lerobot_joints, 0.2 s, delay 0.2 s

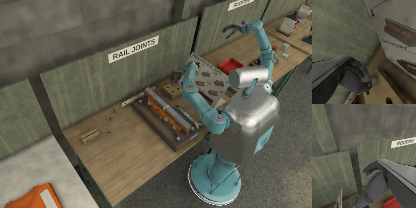R joints 127 62 -60 96 79 -93 87, 549 -333 481, 45 54 -71, 77 -64 0, 83, tips 15 -2 124, 24 96 125, 6 96 125. L joints 99 -8 -87 48 44 -83 51, 673 4 98, 0 34 -94, -100 1 0, 21, tips 15 -30 124, 24 -65 126, 6 -66 125. Torso joints 212. Base. Camera -235 1094 1329, 48 -48 -74, -64 -76 8
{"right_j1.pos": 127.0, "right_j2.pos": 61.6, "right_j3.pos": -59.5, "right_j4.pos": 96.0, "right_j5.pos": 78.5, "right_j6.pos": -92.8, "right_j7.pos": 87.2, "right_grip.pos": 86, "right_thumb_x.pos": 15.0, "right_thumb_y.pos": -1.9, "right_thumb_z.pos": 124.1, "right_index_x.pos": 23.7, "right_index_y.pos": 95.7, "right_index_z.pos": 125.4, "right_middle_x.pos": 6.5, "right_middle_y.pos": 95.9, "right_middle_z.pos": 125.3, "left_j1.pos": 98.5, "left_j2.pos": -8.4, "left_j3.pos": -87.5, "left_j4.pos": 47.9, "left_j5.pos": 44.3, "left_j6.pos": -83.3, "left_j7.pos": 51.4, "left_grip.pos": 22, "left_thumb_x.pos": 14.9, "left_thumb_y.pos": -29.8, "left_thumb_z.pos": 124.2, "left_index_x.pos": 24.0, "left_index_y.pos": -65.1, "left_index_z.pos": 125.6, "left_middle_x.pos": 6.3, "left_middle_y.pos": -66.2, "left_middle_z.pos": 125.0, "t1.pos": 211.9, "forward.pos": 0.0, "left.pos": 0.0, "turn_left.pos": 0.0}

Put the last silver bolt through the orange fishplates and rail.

{"right_j1.pos": 127.0, "right_j2.pos": 61.6, "right_j3.pos": -59.5, "right_j4.pos": 96.0, "right_j5.pos": 78.5, "right_j6.pos": -92.9, "right_j7.pos": 87.2, "right_grip.pos": 86, "right_thumb_x.pos": 14.8, "right_thumb_y.pos": -1.7, "right_thumb_z.pos": 124.1, "right_index_x.pos": 23.7, "right_index_y.pos": 95.7, "right_index_z.pos": 125.4, "right_middle_x.pos": 6.4, "right_middle_y.pos": 95.7, "right_middle_z.pos": 125.5, "left_j1.pos": 98.9, "left_j2.pos": -8.3, "left_j3.pos": -87.2, "left_j4.pos": 48.0, "left_j5.pos": 44.5, "left_j6.pos": -83.7, "left_j7.pos": 51.2, "left_grip.pos": 6, "left_thumb_x.pos": 16.9, "left_thumb_y.pos": -50.5, "left_thumb_z.pos": 117.2, "left_index_x.pos": 21.8, "left_index_y.pos": -53.1, "left_index_z.pos": 121.6, "left_middle_x.pos": 6.2, "left_middle_y.pos": -57.6, "left_middle_z.pos": 121.5, "t1.pos": 211.9, "forward.pos": 0.0, "left.pos": 0.1, "turn_left.pos": 0.0}
